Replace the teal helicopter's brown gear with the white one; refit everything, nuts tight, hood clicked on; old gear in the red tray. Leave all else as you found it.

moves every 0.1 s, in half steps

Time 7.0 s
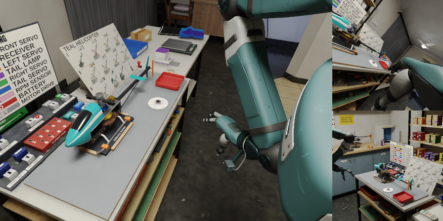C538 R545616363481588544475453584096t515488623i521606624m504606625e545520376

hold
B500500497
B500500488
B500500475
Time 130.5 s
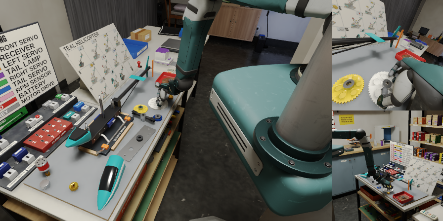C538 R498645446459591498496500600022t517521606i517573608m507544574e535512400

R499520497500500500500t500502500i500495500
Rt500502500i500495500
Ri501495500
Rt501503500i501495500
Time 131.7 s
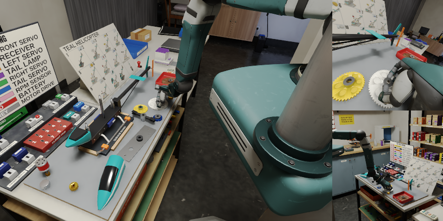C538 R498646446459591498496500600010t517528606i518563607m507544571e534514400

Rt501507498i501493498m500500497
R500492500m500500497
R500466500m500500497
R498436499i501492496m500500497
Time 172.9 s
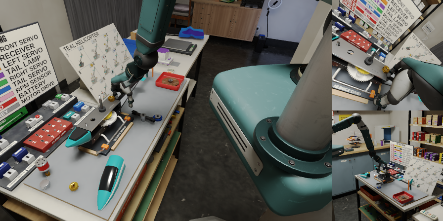C538 R464615408500600500420500560044t516503624i514581626m506543574e516481374

R503500488500498500500i502503501
R500502486i502505500
R497502486500498500500i501506500
R493500486i502507500
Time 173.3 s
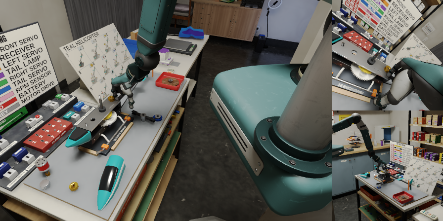C538 R465615406500600500420500560044t515503624i515583626m506543574e516480373

R490500486500496500500i502508500
R489500488i502509499
R486500488500496500500i502511499
R485502490500496500500i502512499
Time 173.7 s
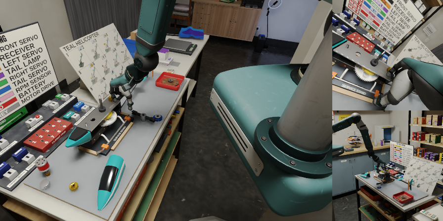C538 R464615403500600500419500558045t515503624i516583626m506543574e515480372

R484500492500496500500i501514499
R486500493500496500500i501515498
R483500496i500515498
R483500496500498500500i500515497
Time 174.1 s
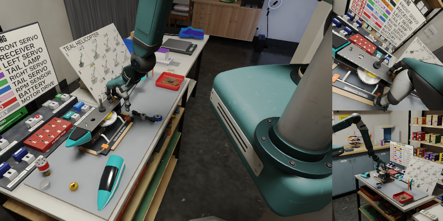C538 R461615402500600500418500557049t515503624i518592625m506543574e514481370

R486500500500498500500i499512498
R489500502i498506499
R489500505i499494501
R493500507i499490501
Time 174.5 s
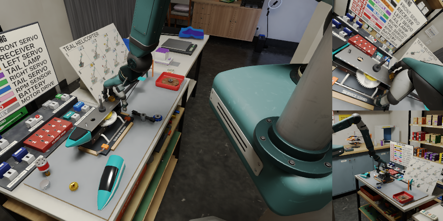C538 R459615402500600500417500556051t515503624i516596625m506543574e513481370

R496500509
R499498512500502500500
R503498514i500498501
R504500515500502500500i499499501
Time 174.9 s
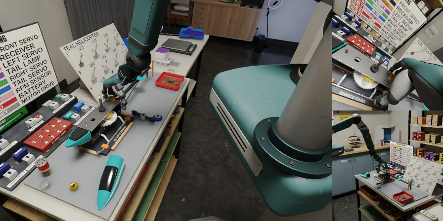C538 R458615404500600500417500556048t516503624i517590626m506543574e514482371

R507500514500504500500i498499500
R510500517i497500500
R512500518500504500500
R515500517500504500500
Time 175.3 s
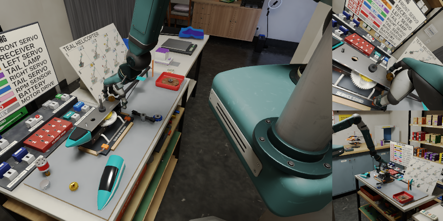C538 R458615406500600500418500557050t516503624i518594626m506543574e514482371

R518500517i496496500
R521500519500506500500i494494500
R522500517i494492500
R525500517i493490500
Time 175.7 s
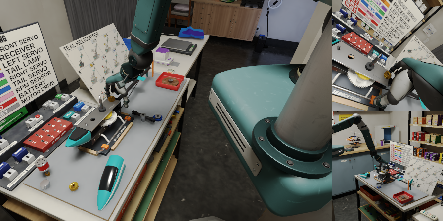C538 R460615408500600501419499559052t515503624i514597624m506543574e515482373

R525500510498506499500i497487501
R521500502i500487501
R515500496500502500500i501490500
R510500492i501494500
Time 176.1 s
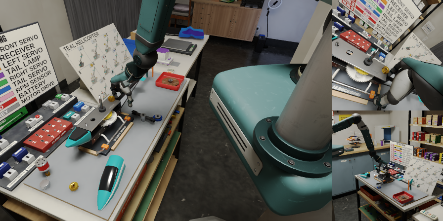C538 R464615409500600500420500561045t516503624i513584625m506543574e516481374

R506500487i501498500
R503500488500498500500i502502500
R501500488i502503501
R496500488500498500500i502505501
